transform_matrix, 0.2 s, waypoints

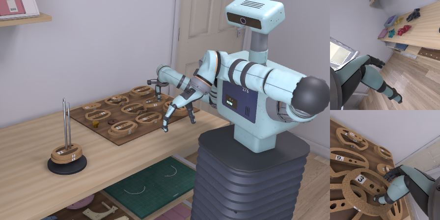R 43 -653 862, 1 -1 -100, -40 -92 0, 46, tips 12 10 104, 18 69 105, 3 67 105. L 431 118 1156, 0 0 -100, -100 0 0, 81, tips 13 10 103, 18 -89 104, 3 -90 105. Base. Camera 1006 940 1668, -49 -76 -42, -86 51 6
right matrix: 0.916 -0.400 0.011 0.043 -0.400 -0.916 -0.008 -0.653 0.013 0.003 -1.000 0.862; gripper: 0.046; thumb: 0.012 0.010 0.104; index: 0.018 0.069 0.105; middle: 0.003 0.067 0.105
left matrix: 0.000 -1.000 0.001 0.431 -1.000 0.000 0.001 0.118 -0.001 -0.001 -1.000 1.156; gripper: 0.081; thumb: 0.013 0.010 0.103; index: 0.018 -0.089 0.104; middle: 0.003 -0.090 0.105
base: 0.000 0.000 0.000

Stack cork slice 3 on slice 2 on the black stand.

right matrix: 0.941 -0.335 0.034 0.086 -0.335 -0.942 -0.012 -0.646 0.036 0.000 -0.999 0.885; gripper: 0.031; thumb: 0.014 0.032 0.101; index: 0.017 0.055 0.103; middle: 0.003 0.060 0.103
left matrix: 0.000 -1.000 0.000 0.431 -1.000 0.000 0.002 0.118 -0.002 0.000 -1.000 1.155
